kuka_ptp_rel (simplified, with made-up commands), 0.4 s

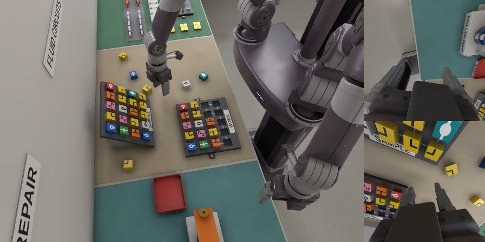R joints -3 28 27 98 2 28 -20, 440 -164 78, 0 1 -100, 36 -93 -1, 50. L joints 46 12 13 125 1 31 18, 266 400 167, -1 -1 -100, 91 -42 0, 94. Torso joints 750. Base. Camera 572 498 868, -17 -52 -84, -94 34 -2

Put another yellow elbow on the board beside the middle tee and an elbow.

R: PTP_REL {A1 7.67, A2 8.09, A3 -2.86, A4 -9.57, A5 -0.50, A6 4.10, A7 -16.09}
L: PTP_REL {A1 0.12, A2 -0.04, A3 0.00, A4 0.05, A5 0.05, A6 -0.02, A7 -0.16}
